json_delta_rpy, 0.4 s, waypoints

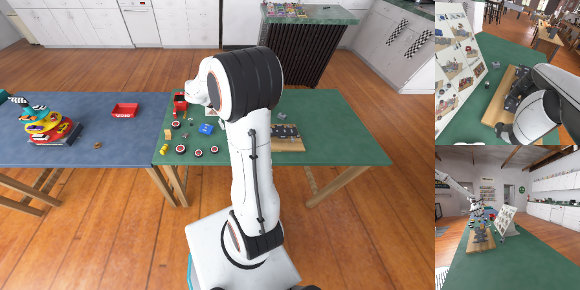R 593 -204 132, 27 -23 -93, -40 -91 10, 22, tips 21 36 176, 21 97 178, 9 62 105, -14 57 94, -31 56 84. Base. Camera 11 127 733, 56 -24 -79, -39 -92 0

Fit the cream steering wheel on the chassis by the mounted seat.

{"arm": {"position": {"x": 87.1, "y": 116.6, "z": -10.6}, "rotation": {"roll": 6.3, "pitch": 3.6, "yaw": 8.6}, "grip": 0.17, "thumb": {"thumb_x": 0.1, "thumb_y": -0.3, "thumb_z": 0.0}, "index": {"index_x": -0.3, "index_y": 0.5, "index_z": 0.0}, "middle": {"middle_x": -0.2, "middle_y": -0.1, "middle_z": 0.0}, "ring": {"ring_x": -0.2, "ring_y": 0.0, "ring_z": -0.8}, "little": {"little_x": 1.1, "little_y": 0.1, "little_z": -0.2}}}
